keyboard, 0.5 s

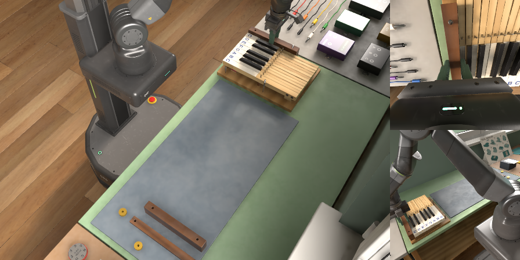R 305 1179 1237, 0 100 0, -58 0 -81, 26. Base. Camera 1258, -1 83 56, 100 1 0

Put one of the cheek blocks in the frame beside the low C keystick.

> f6 z15
